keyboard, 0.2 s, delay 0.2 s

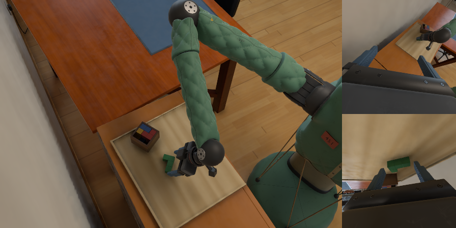R 15 1169 475, -55 82 16, -28 0 -96, 77. L 208 906 118, -72 57 39, 48 2 87, 110. Camera 1216, 0 86 51, 100 0 0

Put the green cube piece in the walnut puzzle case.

R> a2 f5 w1
